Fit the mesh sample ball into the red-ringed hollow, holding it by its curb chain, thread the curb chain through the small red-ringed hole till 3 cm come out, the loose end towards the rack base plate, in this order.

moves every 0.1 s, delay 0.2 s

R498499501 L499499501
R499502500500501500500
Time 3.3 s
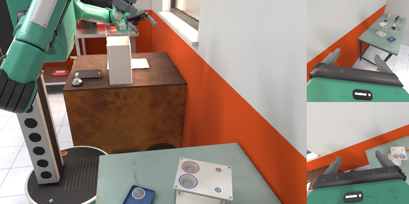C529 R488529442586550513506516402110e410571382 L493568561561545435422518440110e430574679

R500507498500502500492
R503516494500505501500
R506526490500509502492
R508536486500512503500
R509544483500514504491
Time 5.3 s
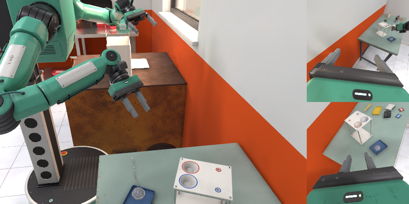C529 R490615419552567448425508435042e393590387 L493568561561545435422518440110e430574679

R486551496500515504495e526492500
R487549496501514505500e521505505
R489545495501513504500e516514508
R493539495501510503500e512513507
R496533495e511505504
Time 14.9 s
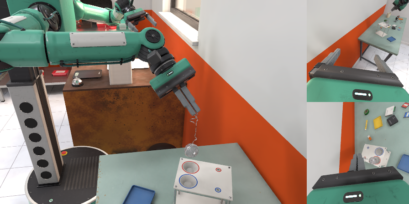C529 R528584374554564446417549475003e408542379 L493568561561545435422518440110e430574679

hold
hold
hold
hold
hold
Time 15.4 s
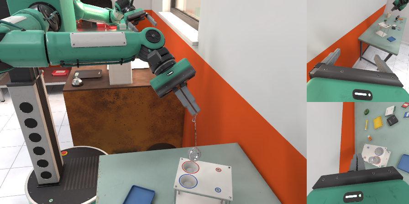C529 R528584374554564446417549475003e408543379 L493568561561545435422518440110e430574679

hold
hold
hold
hold
hold
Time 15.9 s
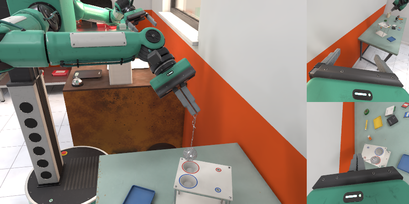C529 R528584374554564446417549475003e408543379 L493568561561545435422518440110e430574679

hold
hold
hold
hold
hold
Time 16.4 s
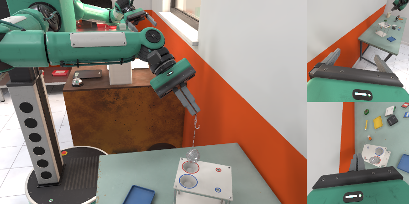C529 R528584374554564446417549475003e408543379 L493568561561545435422518440110e430574679

hold
hold
hold
hold
hold
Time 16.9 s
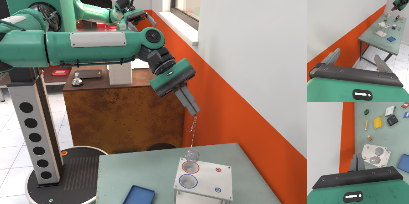C529 R528584374554564446417549475003e408543379 L493568561561545435422518440110e430574679

hold
hold
hold
hold
hold
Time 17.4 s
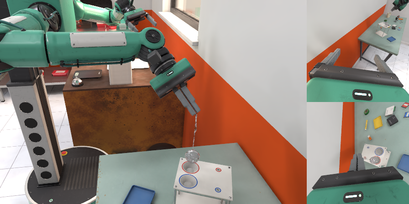C529 R528584374554564446417549475003e408543379 L493568561561545435422518440110e430574679

hold
hold
hold
hold
hold
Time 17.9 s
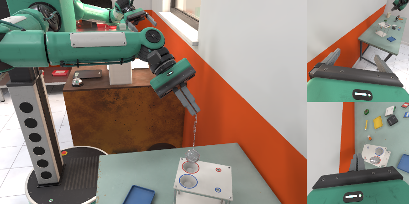C529 R528584374554564446417549475003e408543379 L493568561561545435422518440110e430574679

hold
hold
hold
hold
hold
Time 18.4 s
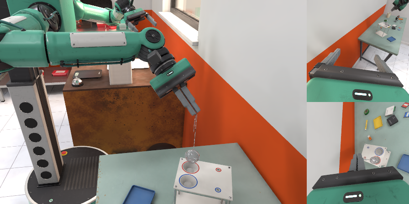C529 R528584374554564446417549475003e408543379 L493568561561545435422518440110e430574679

hold
hold
hold
hold
hold
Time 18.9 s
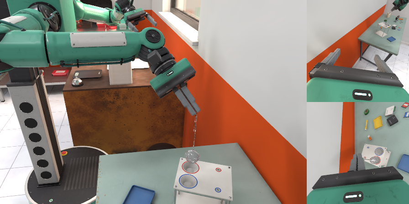C529 R528584374554564446417549475003e408543379 L493568561561545435422518440110e430574679

hold
hold
hold
hold
hold
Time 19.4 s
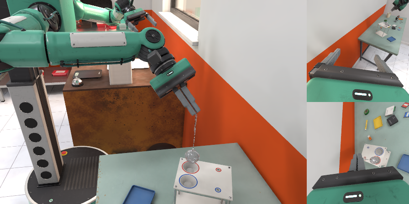C529 R528584374554564446417549475003e408543379 L493568561561545435422518440110e430574679

hold
hold
hold
hold
hold
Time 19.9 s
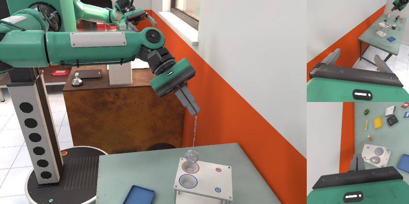C529 R528584374554564446417549475003e408543379 L493568561561545435422518440110e430574679

hold
hold
hold
hold
hold
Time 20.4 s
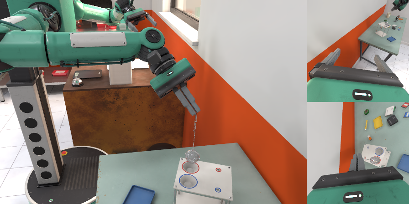C529 R528584374554564446417549475003e408543379 L493568561561545435422518440110e430574679

hold
hold
hold
hold
hold
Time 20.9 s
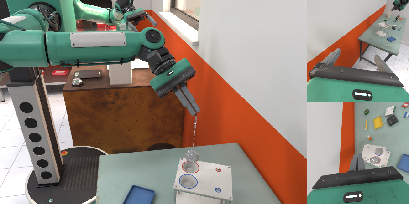C529 R528584374554564446417549475003e408543379 L493568561561545435422518440110e430574679

hold
hold
hold
hold
R498499501
R498500501
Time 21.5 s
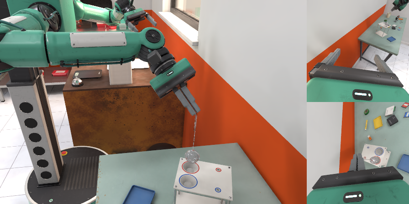C529 R528584374554564446417549475003e408543379 L493568561561545435422518440110e430574679

R497503500
R497505499
R497508499
R497511500
R499514500
R502514500
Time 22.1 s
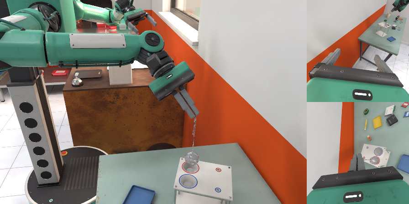C529 R527586373554564446417549475003e407542379 L493568561561545435422518440110e430574679

R506515499
R510515498
R514515498
R517515497
R518516497
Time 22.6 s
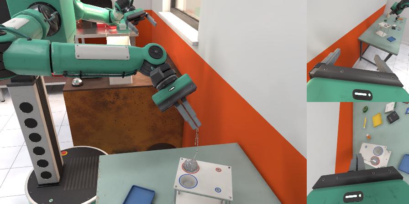C529 R530595373554564446417549475003e410548379 L493568561561545435422518440110e430574679

R518517497
R517517497
R516516497
R514515497
R513512498
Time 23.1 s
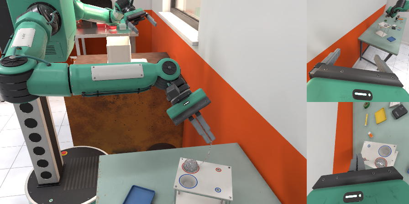C529 R540604371554564446417549475003e418564382 L493568561561545435422518440110e430574679

R509509499
R506506499
hold
R500500501
hold
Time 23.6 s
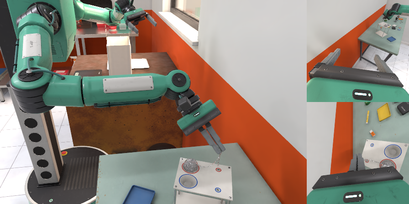C529 R546611369554564446417549475003e424572386 L493568561561545435422518440110e430574679

hold
R499498500
hold
hold
hold
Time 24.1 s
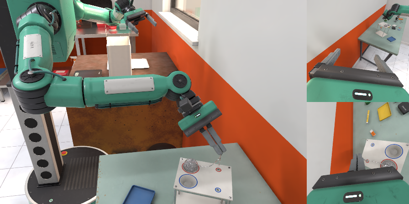C529 R547612369554564446417549475003e424573386 L493568561561545435422518440110e429574679

hold
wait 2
R499499501
hold
R499500502
R499501502
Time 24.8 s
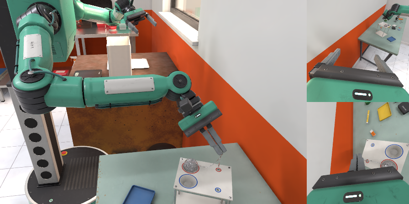C529 R547612369554564446417549475003e424573386 L493568561561545435422518440110e430574679

R499502503
R499502503
R499502502
R499502502
R499502501
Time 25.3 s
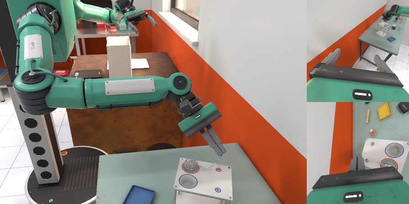C529 R547613370554564446417549475003e425573387 L493568561561545435422518440110e430574679

R499502501
R499502501
R498503501
R498505501
R499507501
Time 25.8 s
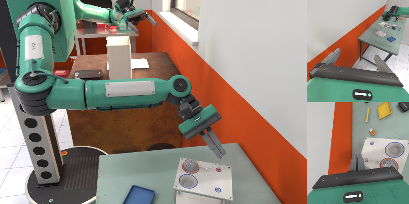C529 R547615370554564446417549475003e425574387 L493568561561545435422518440110e430574679

R499509501
R499510501
R498511501
R498511501
R499509500
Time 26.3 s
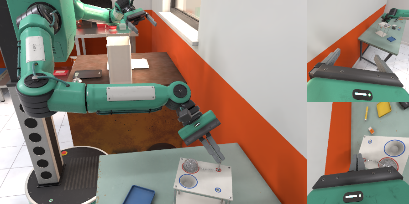C529 R547620370554564446417549475003e425576388 L493568561561545435422518440110e430574679

R499506501
R499503501
R499501501
hold
hold
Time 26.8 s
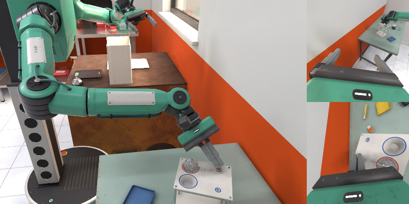C529 R547625370554564446417549475003e425578388 L493568561561545435422518440110e430574679

hold
hold
hold
hold
R498498501500500500513
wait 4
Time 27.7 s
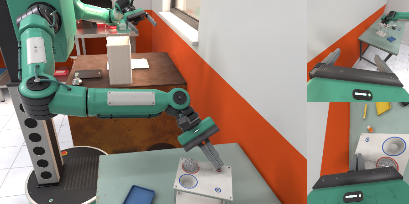C529 R547625370554564446417549475003e425578388 L493568561561545435422518440110e430574679

hold
R498497501
R497494503
R494488506500500500504
R491481509
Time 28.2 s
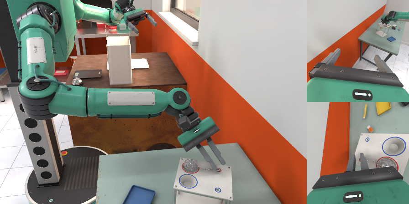C529 R547625370554564446417549475016e425578388 L493568561561545435422518440110e430574679

R488474511500501500505
R486468513
R486466513500500500504
R487467512
R490472510500500500505
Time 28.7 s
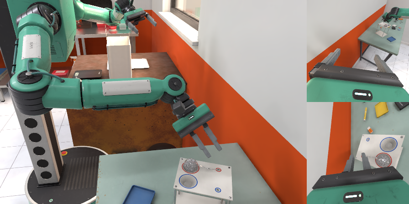C529 R543615374554564446416549475025e422572385 L493568561561545435422518440110e429574679

R493480507
R496488505
R497494502
hold
hold
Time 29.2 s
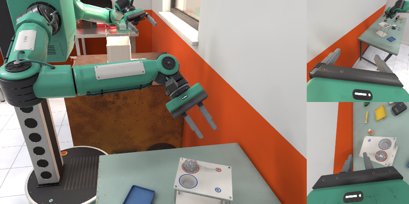C529 R538603379554564446416549475034e419565383 L493568561561545435422518440110e430574679

hold
hold
hold
hold
hold
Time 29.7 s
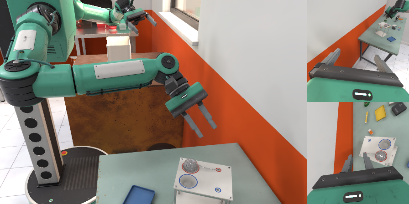C529 R538602379554564446416549475034e419565383 L493568561561545435422518440110e430574679

hold
hold
hold
hold
hold
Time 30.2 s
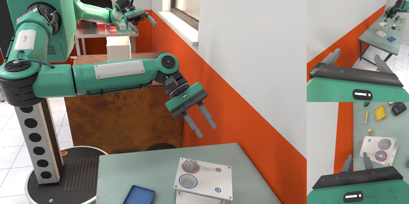C529 R538602379554564446416549475034e419565383 L493568561561545435422518440110e430574679

hold
hold
hold
hold
hold
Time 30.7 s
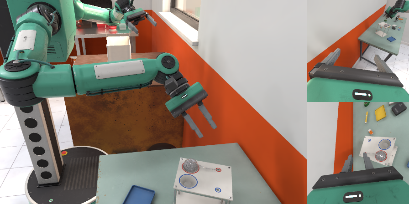C529 R538602379554564446416549475034e419565383 L493568561561545435422518440110e430574679

hold
hold
hold
hold
hold
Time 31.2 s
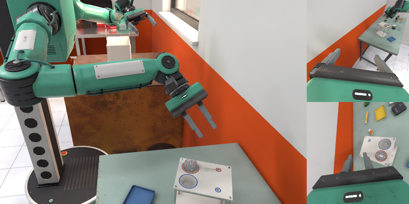C529 R538602379554564446416549475034e419565383 L493568561561545435422518440110e430574679

done
